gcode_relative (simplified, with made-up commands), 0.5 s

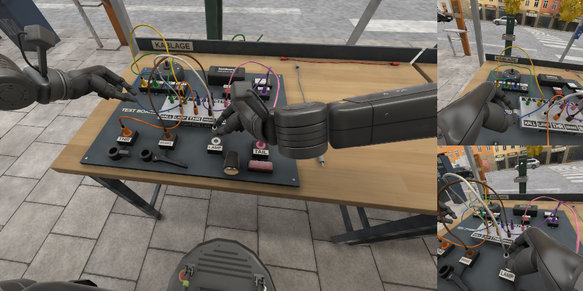R 428 57 91, 0 66 -75, 100 0 0, 1, tips 14 36 125, 16 59 127, 7 45 65, -10 42 59, -21 40 53. L 488 297 129, 23 -63 -74, -94 -35 0, 1, tips 15 -35 124, 16 -58 125, 6 -44 74, -10 -40 66, -21 -39 59. Base. Camera 148 12 420, 57 9 -82, 12 -99 -2

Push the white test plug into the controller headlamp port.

T1 G91 G1 X-0.1 Y-0.2 Z-2.3 A0.0 B0.0 C0.0 S0.0
T2 G91 G1 X0.0 Y0.0 Z0.0 A0.0 B0.0 C0.0 S1.3
